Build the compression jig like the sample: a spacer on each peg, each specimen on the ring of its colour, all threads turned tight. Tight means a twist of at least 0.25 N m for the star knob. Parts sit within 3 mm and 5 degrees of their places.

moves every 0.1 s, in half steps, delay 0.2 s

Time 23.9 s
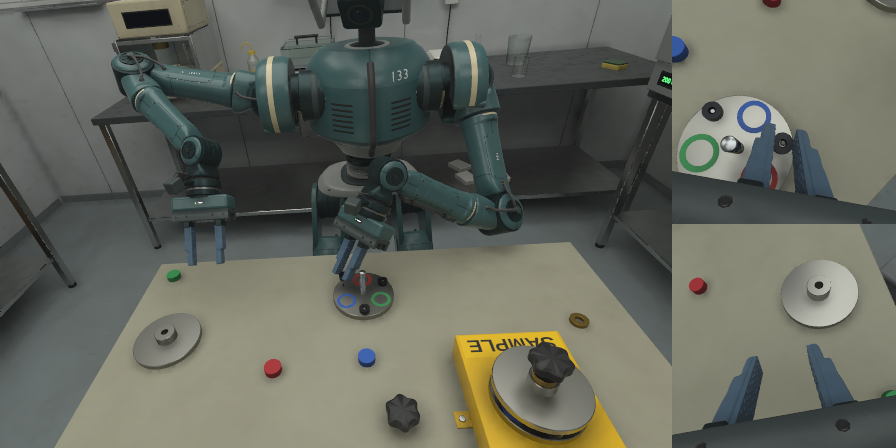C535 R425614387499579439400501503045e383539474 L494626385455579459433500574018e582620423

R428534550502518501500
R439530536503514499500
R454522522502510501500
R472512509
hold
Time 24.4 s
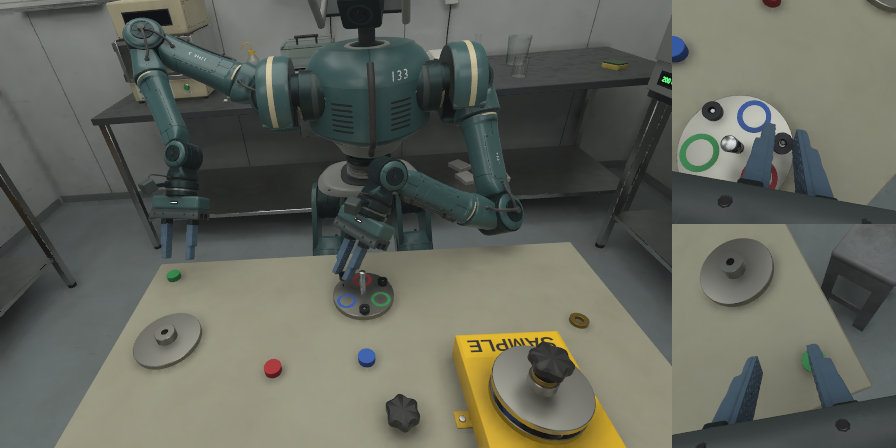C535 R405622401489580441402501520045e389528486 L494626385455579459433500574018e582620423

hold
hold
R494510494 L496508500
R489522491 L493516500
R489536491 L495518501
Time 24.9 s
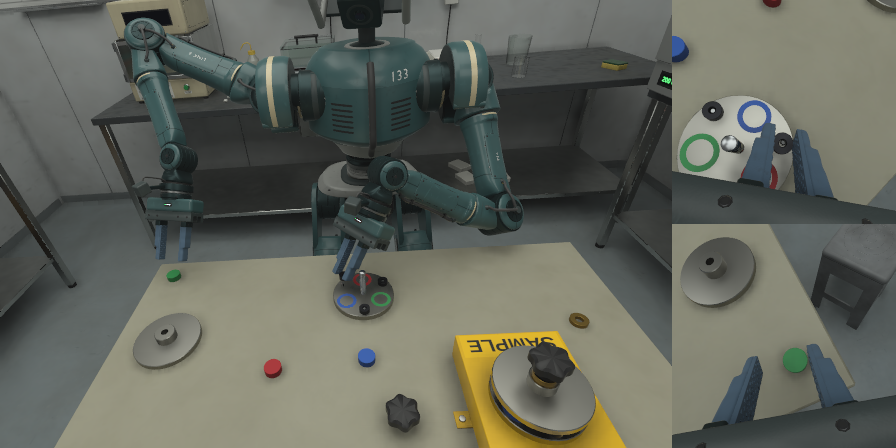C535 R401623402487580441403500522045e389528487 L494626385455579459433500574018e582620423

R492542490 L497516501
R494536494 L500514500
R497524498 L501512498
R500512500 L501508498
hold
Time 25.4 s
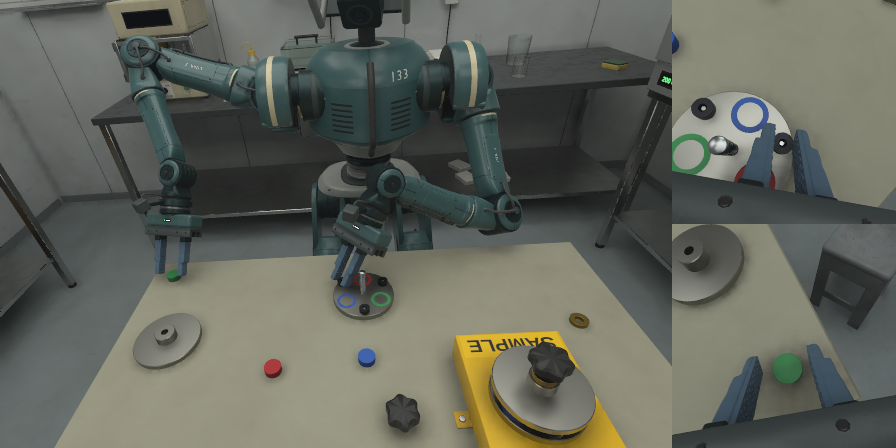C535 R398632400487580441402500522045e385537483 L492630385455579459433500574018e582621424

hold
R500500500501500498479
hold
hold
hold
